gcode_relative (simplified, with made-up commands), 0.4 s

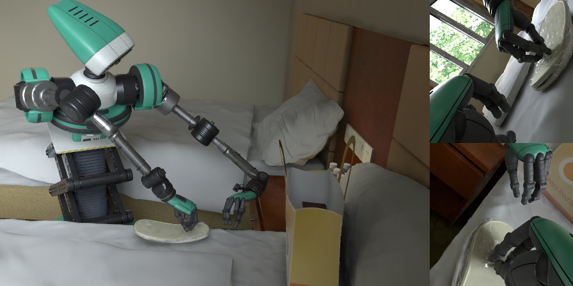R 536 190 30, 1 3 -100, 47 88 3, 0, tips 14 48 121, 23 55 126, 1 52 123, -10 43 56, -22 42 51. L 607 338 45, 49 -47 -73, -7 81 -58, 25, tips 15 -27 124, 24 -67 126, 6 -67 125, -10 -40 66, -21 -39 59. Camera 1709 -420 819, -81 49 -34, 50 86 5

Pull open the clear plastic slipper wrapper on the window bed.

T1 G91 G1 X5.9 Y-4.5 Z8.2 A3.3 B-3.3 C-2.0 S0.0
T1 M100 (index) 1.1 0.6 0.8
T1 M100 (middle) 0.0 1.1 0.6
T2 G91 G1 X-0.2 Y0.3 Z0.0
